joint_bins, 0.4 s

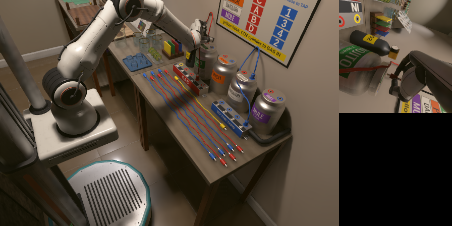R joints -9 44 87 116 45 128, 897 239 244, 95 3 -31, -2 100 2, 3, tips 25 49 154, 26 81 157, 9 64 89, -14 62 79, -31 59 72. Torso joints 595. Base. Camera 69 -696 866, 36 59 -72, 87 -50 2

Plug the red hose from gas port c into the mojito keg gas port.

128 131 128 130 130 124 0 128 127 128 128 129 128 128 128 128 128 128 128 128 128 128 128 128 128 128
